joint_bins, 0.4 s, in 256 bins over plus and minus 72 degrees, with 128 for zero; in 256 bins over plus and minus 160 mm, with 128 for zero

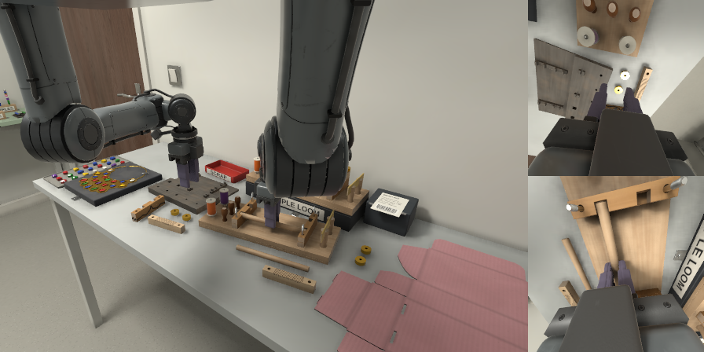R joints 13 -9 -38 62 -6 -77 -56, 400 45 54, 0 0 -100, 98 19 0, 13. L joints -6 -6 27 100 -67 -93 -39, 344 301 123, 0 0 -100, -98 -19 0, 32. Torso joints 649. Base. Camera -168 -340 503, 73 53 -42, 59 -81 1

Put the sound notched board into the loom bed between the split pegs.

128 128 128 128 128 128 128 75 128 128 128 128 128 128 128 87 128 128 128 128
